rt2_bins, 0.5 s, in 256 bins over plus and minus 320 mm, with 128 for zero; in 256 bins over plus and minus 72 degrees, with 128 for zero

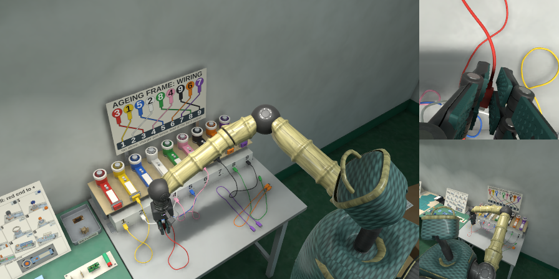R 710 176 140, -3 1 -100, 49 87 -1, 12. Camera -10 711 1464, 49 -54 -68, -73 -69 2

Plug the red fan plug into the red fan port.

0 174 154 136 127 126 156 255
